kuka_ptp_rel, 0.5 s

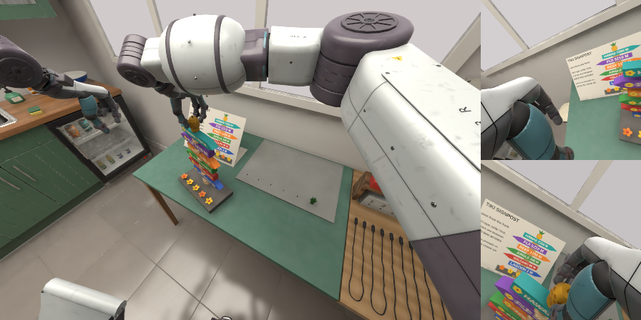R joints 113 -9 -95 83 69 -101 114, 617 313 419, 0 0 -100, 91 -42 0, 35, tips 21 30 153, 34 84 155, 9 87 155. L joints 102 100 -81 120 76 -68 33, 510 568 438, 0 0 -100, -98 -18 0, 26, tips 22 -26 153, 22 -90 155, 9 -55 93. Torso joints 549. Base. Head 12 46. Camera 133 17 751, 68 15 -71, 22 -98 0

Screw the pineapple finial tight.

R: PTP_REL {A1 -4.53, A2 11.10, A3 3.89, A4 10.27, A5 -5.81, A6 23.73, A7 -40.08}
R: GRIP(43.3)
R: SET_thumb({thumb_x -0.2, thumb_y -7.0, thumb_z 0.2})
R: SET_index({index_x 0.1, index_y 6.4, index_z 0.1})
R: SET_middle({middle_x -0.1, middle_y 6.4, middle_z 0.2})
L: PTP_REL {A1 -0.24, A2 -0.06, A3 -0.30, A4 -0.18, A5 -0.08, A6 0.24, A7 -0.06}
L: GRIP(25.7)
SET_torso({t1 1.4})
